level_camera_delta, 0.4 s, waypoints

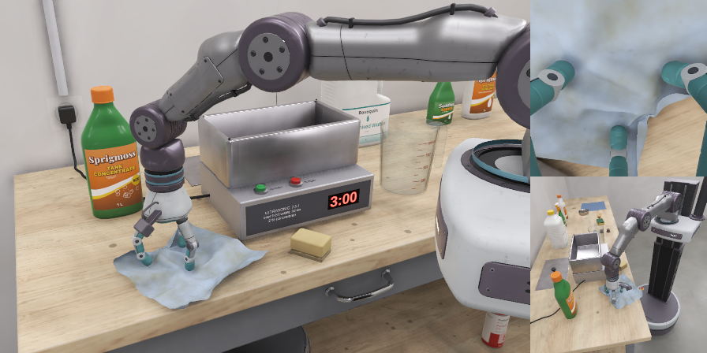R -157 448 705, 1 100 0, -74 1 68, 69, tips 0 -42 123, 35 20 123, -36 21 123. Camera 461, 0 40 92, 100 1 0

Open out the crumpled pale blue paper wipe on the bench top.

R479503481500478500501t500499499i501500500m500500500
